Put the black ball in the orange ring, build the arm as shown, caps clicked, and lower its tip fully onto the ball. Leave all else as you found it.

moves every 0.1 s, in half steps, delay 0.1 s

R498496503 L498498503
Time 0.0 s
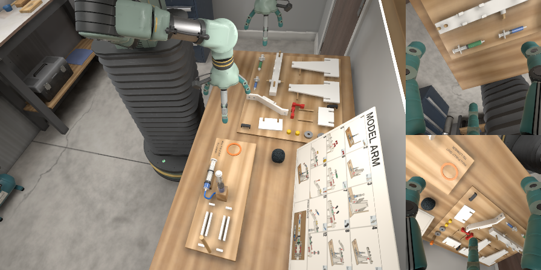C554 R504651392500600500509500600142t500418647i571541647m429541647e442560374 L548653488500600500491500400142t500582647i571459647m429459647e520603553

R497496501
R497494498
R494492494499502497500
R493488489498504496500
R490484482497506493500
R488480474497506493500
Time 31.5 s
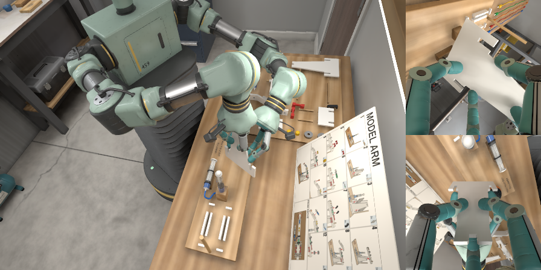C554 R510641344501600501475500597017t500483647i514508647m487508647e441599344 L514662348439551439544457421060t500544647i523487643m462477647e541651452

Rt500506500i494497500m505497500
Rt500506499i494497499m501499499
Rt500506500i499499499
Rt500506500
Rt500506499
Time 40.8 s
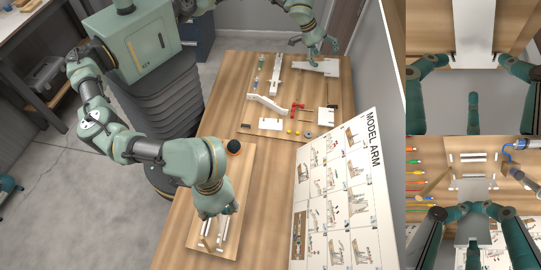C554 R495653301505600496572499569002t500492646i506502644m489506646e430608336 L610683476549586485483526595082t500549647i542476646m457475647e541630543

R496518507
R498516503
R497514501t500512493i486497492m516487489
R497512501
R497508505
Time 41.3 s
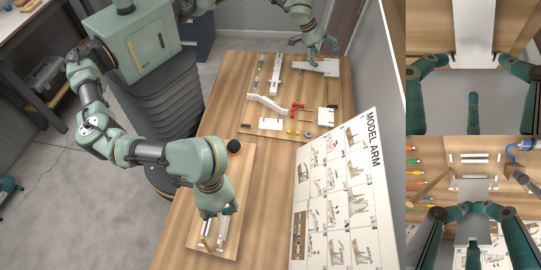C554 R495657302505600493572502570002t500492646i506502644m489506646e428612335 L610683476549586486483526595082t500549647i542476646m457475647e541630543

R496504507
R498500508
R498498508
R497500501503500499500
R494502494508500498500
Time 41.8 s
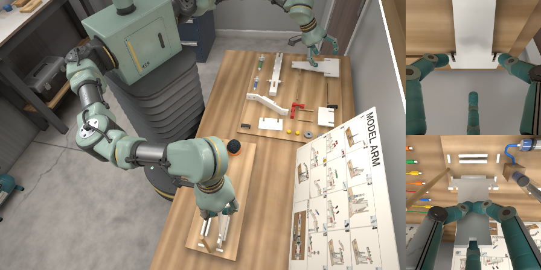C554 R495658303505600493572502570002t500492646i506502644m489506647e428613334 L610683476550586485483526595082t500549647i542476646m457475647e541630543

R491506488511500497500
R491506488511500497500
R493506491
R495504497501500498500
R497504501
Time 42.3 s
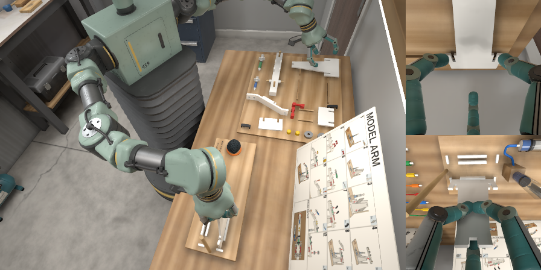C554 R494660301506600499572497569002t500492646i506503644m489506647e429613335 L610683476550586486483526595082t500549647i542476646m457475647e541630543

R495502501497500501500
hold
R496500502
R497500501
hold
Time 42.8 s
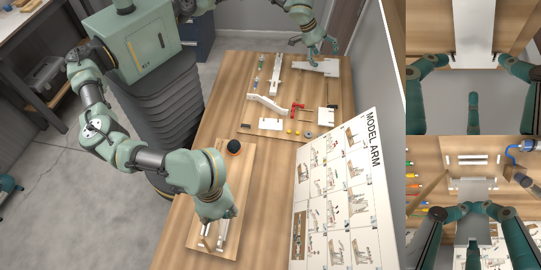C554 R494660301506600498572497570002t500492646i506503644m489506646e429614335 L610683476550586485483526595082t500549647i542476646m457475647e541630543

hold
Rt500509495i490498494m513491492
Rt500503499i496499499m505497498
Rt500499500i501500500m499500500
Rt500498500i502501500m498501500
Rt500497500i503502500m497501500
Rt500496500i504503500m497502500
Rt500487500i509506501m492505499
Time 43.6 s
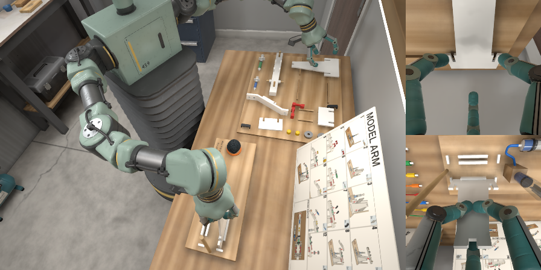C554 R494661301505600498572497570007t500490646i508503645m486508647e429614335 L610683476549586485483526595082t500549647i542476646m457475647e541630543

Rt500489500i509506501m494504499
Ri508505502m497502500
hold
hold
Ri501501500
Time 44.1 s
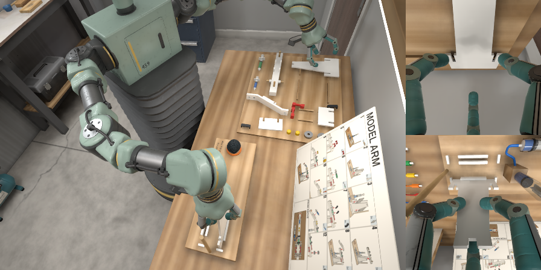C554 R494661301505600498572498570027t500478646i518510646m480511647e429614335 L610683476550586485483526595082t500549647i542476646m457475647e541630543

hold
hold
R496492502
R495486501
R495474501
R495462501
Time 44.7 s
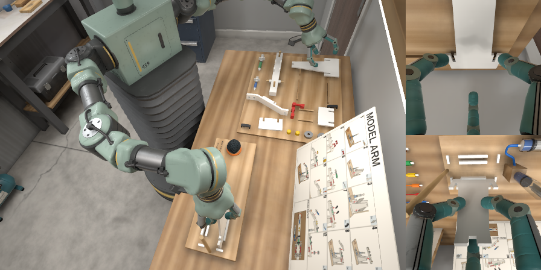C554 R494660301505600498572498570028t500478646i519511646m481511647e429613335 L610683476549586486483526595082t500549647i542476646m457475647e541630543

R496446502
R496434502
R497424501
R496424502
R496436502
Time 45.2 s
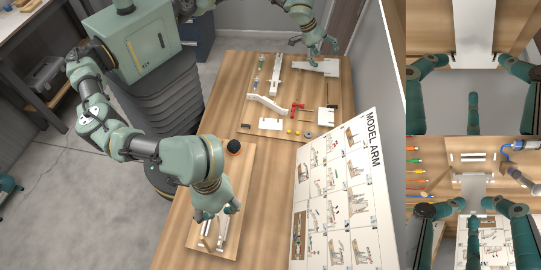C554 R494647301505600498572497570028t500478646i519511646m481511647e431606337 L610683476550586485483526595082t500549647i542476646m457475647e541630543

R495452501
R496472502
hold
R495494501
R495498501
